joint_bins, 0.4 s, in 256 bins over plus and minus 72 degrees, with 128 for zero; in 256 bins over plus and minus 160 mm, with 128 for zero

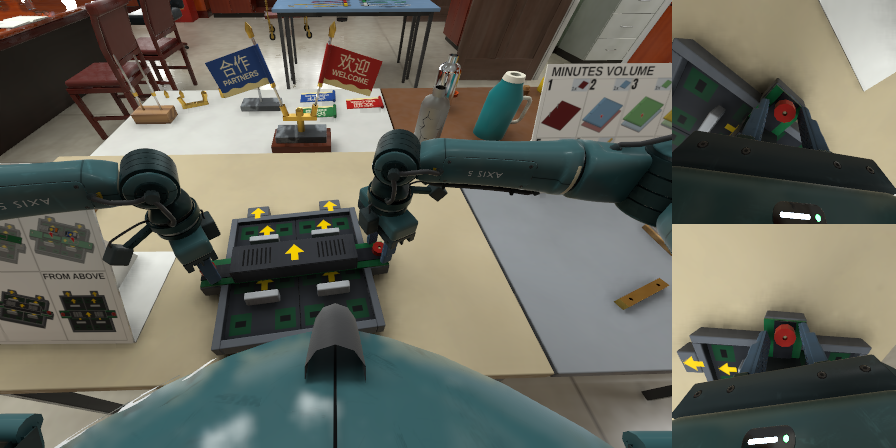R joints 84 31 -94 105 -97 84 140, 419 -86 53, 0 0 -100, -90 -43 0, 41. L joints 93 60 -107 122 -96 77 -170, 373 238 52, -1 1 -100, 79 61 0, 41. Torso joints 331. Base. Head 0 49. Camera 108 0 477, 66 0 -75, 0 -100 0

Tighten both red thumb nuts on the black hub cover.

140 140 131 138 135 134 112 96 140 126 136 126 140 138 147 96 129 128 128 128 128 128
